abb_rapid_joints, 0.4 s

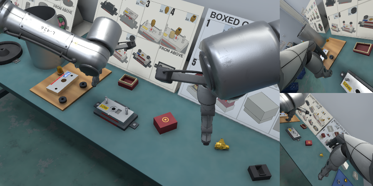R joints 7 100 44 111 -78 100 -151, 384 -411 282, 0 0 -100, 100 0 0, 104, tips 9 -10 133, 25 112 135, 7 113 135, -11 113 131. L joints 124 21 -103 92 102 -94 130, 615 -46 102, -11 11 -99, -68 -73 -1, 28, tips 13 -19 134, 16 -79 136, 6 -47 80, -10 -43 72. Torso joints 549. Base. Camera -11 -396 688, 70 21 -69, 28 -96 -1
T_ROB_R: MoveAbsJ [7.1,99.7,44.3,110.5,-78.2,100.2,-150.9], vmax, fine, tool0;
T_ROB_R: g_MoveTo 103.7;
T_ROB_R: Set_thumb [8.8,-10.0,133.1];
T_ROB_R: Set_index [24.9,112.2,134.9];
T_ROB_R: Set_middle [6.5,112.7,135.3];
T_ROB_R: Set_ring [-11.4,113.1,131.4];
T_ROB_L: MoveAbsJ [123.6,21.2,-102.7,92.3,102.1,-93.6,129.8], vmax, fine, tool0;
T_ROB_L: g_MoveTo 28.0;
T_ROB_L: Set_thumb [13.4,-19.0,134.0];
T_ROB_L: Set_index [16.2,-79.3,135.7];
T_ROB_L: Set_middle [6.4,-47.1,80.2];
T_ROB_L: Set_ring [-10.4,-43.1,71.9];
Set_torso [548.5];
Set_base [0.0,0.0,0.0];

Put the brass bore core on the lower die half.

T_ROB_R: MoveAbsJ [7.1,99.6,44.3,110.7,-78.3,100.2,-150.9], vmax, fine, tool0;
T_ROB_L: MoveAbsJ [121.2,28.3,-105.4,97.0,93.1,-89.7,111.8], vmax, fine, tool0;
T_ROB_L: g_MoveTo 16.8;
T_ROB_L: Set_thumb [13.9,-21.1,134.1];
T_ROB_L: Set_index [16.3,-76.3,135.6];
T_ROB_L: Set_middle [7.4,-47.1,80.2];
T_ROB_L: Set_ring [-10.4,-44.1,71.7];
Set_torso [549.7];
